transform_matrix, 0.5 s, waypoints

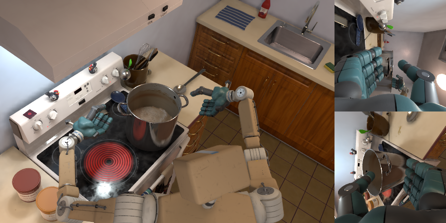R 765 -159 302, 42 64 -65, -13 -66 -74, 89, tips 0 -59 180, 43 56 184, 14 56 184, -14 56 184, -43 56 184. L 703 366 248, 82 -57 -2, 5 5 100, 45, tips 0 37 180, 43 -34 183, 14 -34 183, -14 -34 183, -43 -34 183. Camera -422 301 1524, 66 -16 -73, -9 -99 14
right matrix: 0.898 -0.133 0.419 0.765 -0.395 -0.660 0.639 -0.159 0.191 -0.740 -0.645 0.302; gripper: 0.089; thumb: 0.000 -0.059 0.180; index: 0.043 0.056 0.184; middle: 0.014 0.056 0.184; ring: -0.014 0.056 0.184; little: -0.043 0.056 0.184
left matrix: 0.570 0.053 0.820 0.703 0.818 0.047 -0.573 0.366 -0.069 0.997 -0.016 0.248; gripper: 0.045; thumb: 0.000 0.037 0.180; index: 0.043 -0.034 0.183; middle: 0.014 -0.034 0.183; ring: -0.014 -0.034 0.183; little: -0.043 -0.034 0.183

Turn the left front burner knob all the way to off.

right matrix: 0.899 -0.131 0.417 0.764 -0.394 -0.660 0.640 -0.161 0.191 -0.740 -0.645 0.305; gripper: 0.090; thumb: 0.000 -0.060 0.180
left matrix: 0.264 0.011 0.964 0.697 0.934 0.248 -0.258 0.412 -0.242 0.969 0.055 0.236; gripper: 0.046; index: 0.043 -0.035 0.184; middle: 0.014 -0.035 0.184; ring: -0.014 -0.035 0.184; little: -0.043 -0.035 0.184
